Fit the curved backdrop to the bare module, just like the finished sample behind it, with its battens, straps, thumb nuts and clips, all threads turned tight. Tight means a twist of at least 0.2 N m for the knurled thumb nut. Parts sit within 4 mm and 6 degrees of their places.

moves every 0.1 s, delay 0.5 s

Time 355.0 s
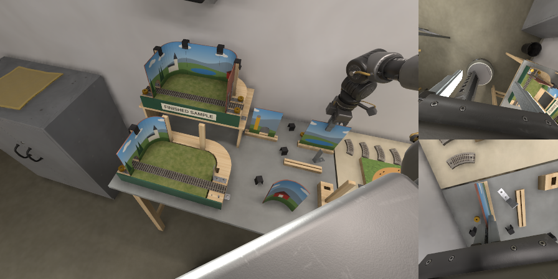C552 R620657389500600500473500404003e618557335 L381569254500600501519499598110e360500195 E477552

R499465499
R499473500e503486497
R500482500
R500491500
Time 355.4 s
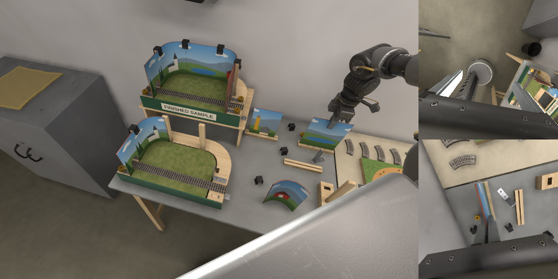C552 R620652389500600500474500404003e620554333 L381569254500600501519499598110e360500195 E477552

R500497500
hold
hold
R493497498
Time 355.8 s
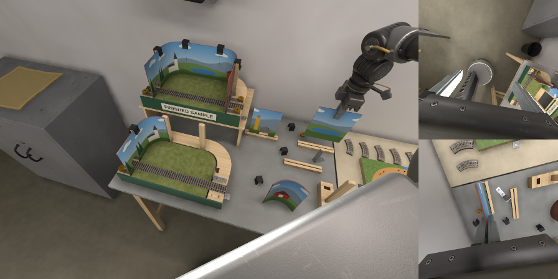C552 R620638389500600500474500404003e622548331 L381569254500600501519499598110e360500195 E477552

R485494495
R473489490
R463486486
R452485482
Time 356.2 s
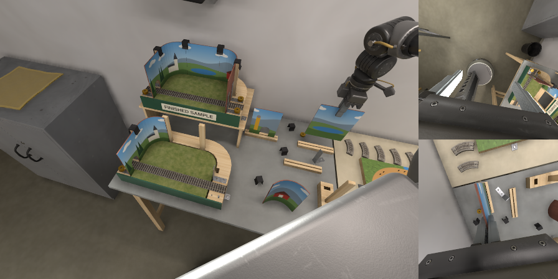C552 R620636389500600500473500404003e622547331 L381570254500600501519499598110e360500195 E477552

R444487479
R440492479e492492507
R438497479e484488514
R437499480e480490518
